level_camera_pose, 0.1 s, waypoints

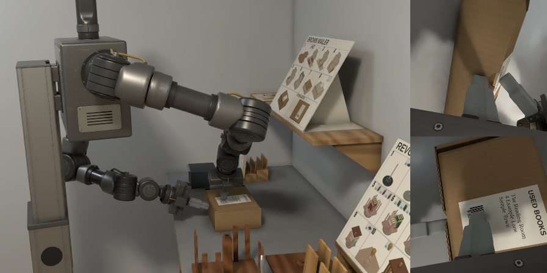R 47 624 1702, -7 85 53, 99 -2 15, 0. L -18 657 1700, 92 37 14, 37 -93 5, 0. Base. Camera 711, -1 23 97, 100 3 0
R512656676493585553599498515000 L496664675592537514537407505000 B500500500

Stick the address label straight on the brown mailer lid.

R508657675492585553599500515000
